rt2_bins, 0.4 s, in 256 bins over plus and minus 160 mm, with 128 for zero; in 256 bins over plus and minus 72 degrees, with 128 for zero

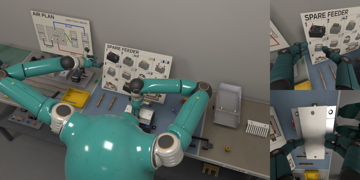R 294 -19 981, 5 0 -100, -100 -1 -5, 49, tips 0 -35 132, 12 31 131, -12 31 131. L 481 292 1102, 77 -27 -58, -33 -94 0, 38, tips 0 28 146, 12 -27 147, -12 -27 147. Base. Camera -389 -274 2054, 59 23 -77, 33 -94 -3

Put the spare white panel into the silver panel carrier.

0 128 128 121 128 128 128 187 128 128 128 128 128 128 128 128 128 128 128 128 128 128 128 177 128 128 128 128 128 128 128 128 128 128 128 128
